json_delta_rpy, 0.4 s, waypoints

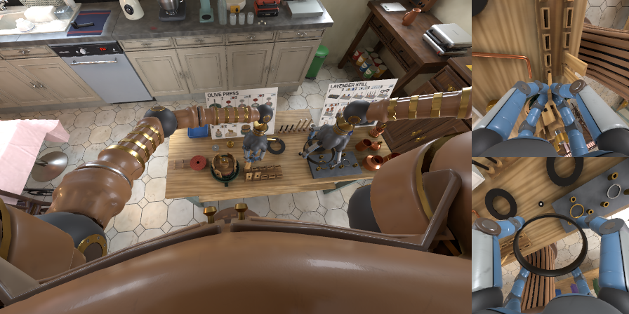R 421 -463 1022, 0 0 -100, -96 -27 0, 140, tips 0 -79 180, 79 0 179, 0 80 179, -80 0 179. L 460 -131 917, -32 18 -93, -74 -67 13, 6, tips 0 12 177, 13 -3 177, 1 -13 177, -11 3 176. Base. Camera 97 -11 1743, 42 -4 -91, -11 -99 0

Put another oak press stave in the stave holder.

{"right": {"position": {"x": -0.1, "y": -0.2, "z": 0.6}, "grip": 0.64, "thumb": {"thumb_x": -1.0, "thumb_y": 18.1, "thumb_z": -0.9}, "index": {"index_x": -34.0, "index_y": 3.9, "index_z": -4.1}, "middle": {"middle_x": -1.0, "middle_y": -36.9, "middle_z": -4.0}, "ring": {"ring_x": 37.0, "ring_y": 5.0, "ring_z": -5.0}}, "left": {"position": {"x": -3.0, "y": 1.9, "z": -3.6}, "rotation": {"roll": -0.5, "pitch": -0.7, "yaw": 0.9}, "grip": 0.00, "thumb": {"thumb_x": 7.0, "thumb_y": -29.0, "thumb_z": -22.1}, "index": {"index_x": -35.5, "index_y": 21.3, "index_z": -30.7}, "middle": {"middle_x": -18.7, "middle_y": 37.0, "middle_z": -31.9}, "ring": {"ring_x": 32.0, "ring_y": -21.1, "ring_z": -26.0}}, "base": {"forward": 0.1, "left": 0.0, "turn_left": 0.0}}
